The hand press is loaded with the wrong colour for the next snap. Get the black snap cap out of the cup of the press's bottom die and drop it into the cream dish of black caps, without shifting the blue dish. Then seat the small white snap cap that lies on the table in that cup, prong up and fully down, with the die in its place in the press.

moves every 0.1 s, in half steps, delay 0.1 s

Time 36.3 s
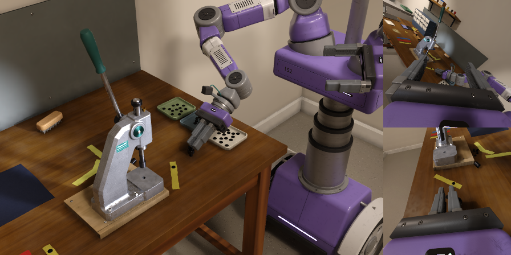C535 R498710523440550438428500569012e515662630 L578635494401507515511463592094e661576529

R492512513
R495520505
R500514500
hold
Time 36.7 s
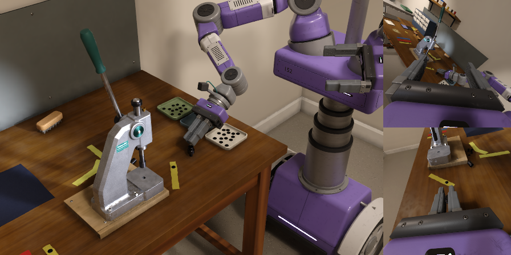C535 R497713526440550438428500569012e515663632 L578635494401507515511463592094e661576529

hold
hold
R500502500498500498500
R498504498
R498506498500500498500
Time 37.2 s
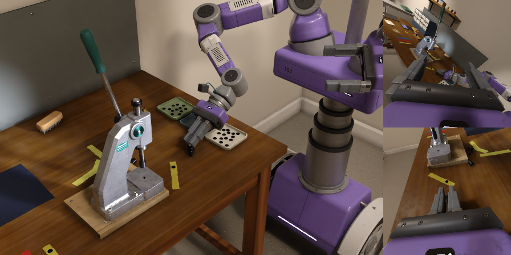C535 R497713526440550437428501569012e515664632 L578635494401507515511463592094e661576529

R500506500500500498519
hold
hold
hold
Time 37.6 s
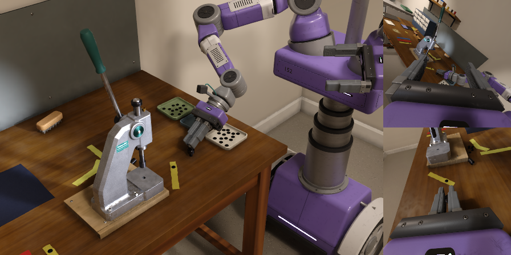C535 R497714525441551437428502569014e515664632 L578635494401507515511463592094e661576529

hold
hold
hold
hold
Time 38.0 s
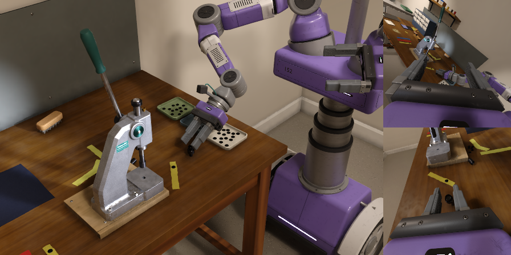C535 R497714525441551437428502569031e515664632 L578635494401507515511463592094e661576529

R502510500500500502500
R504520503501500504500
R502522502
R500518500
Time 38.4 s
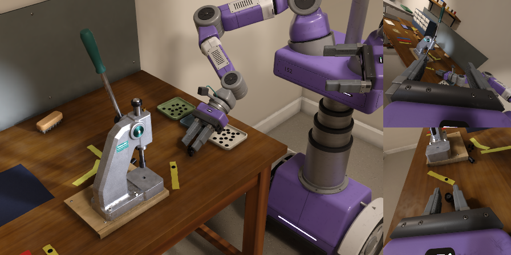C535 R498717526440550438428500569031e516666632 L578635494401507515511463592094e661576529

R500512500
hold
hold
R500500500500500500469
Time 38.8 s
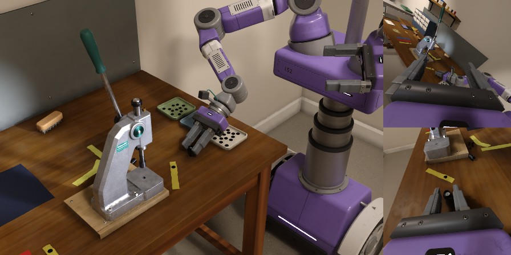C535 R497719526440550438428500569031e516667632 L578635494401507515511463592094e661576529

hold
hold
hold
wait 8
R500484500
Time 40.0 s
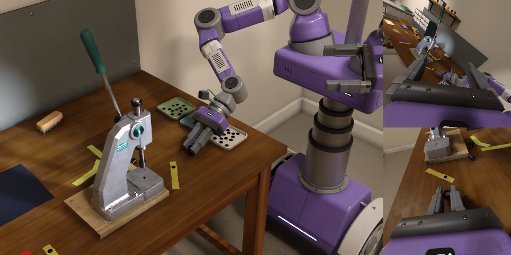C535 R497719526440550438428500569020e516667632 L578635494401507515511463592094e661576529

R498468498
R492458489
R481456477497498504500
R466464459493494505500
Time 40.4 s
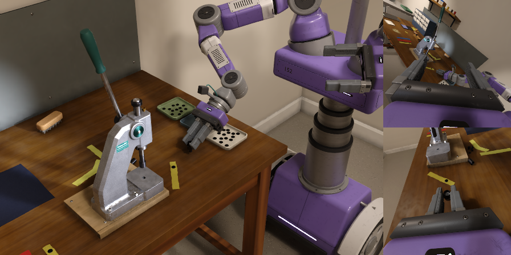C535 R496712524440550437428500569020e515662631 L578635494401507515511463592094e661576529

R450474442491490507500
R445478433491490509500
R445480433490490511500
R448486438491492509500
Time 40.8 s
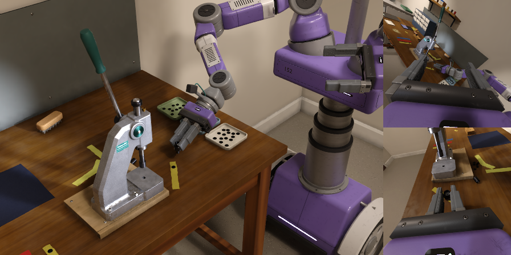C535 R486706511441542431424500564020e515661623 L578635494401507515511463592094e661576529

R452492442491494507500
R457498445
R461502450495500503500
R466504455
